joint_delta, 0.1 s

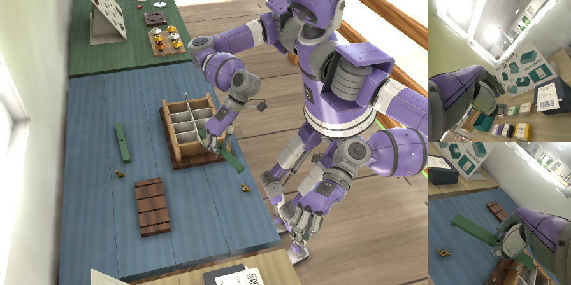R joints 100 11 -83 115 42 -96 83, 429 101 132, 1 1 -100, 97 24 1, 19, tips 15 28 124, 24 62 125, 6 63 125, -10 39 61. L joints 119 116 -98 132 23 -50 59, 402 527 225, 40 40 -82, -81 -27 -52, 22, tips 15 -28 124, 23 -65 125, 7 -66 125, -10 -40 66. Torso joints 455. Base. Camera 749 875 946, -26 -68 -69, -93 37 0

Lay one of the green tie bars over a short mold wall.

R502634523589547578387485t501514496i499493498m500493497r500500500 L500500501501500498500501t500500500i500500500r500501499 B500500500
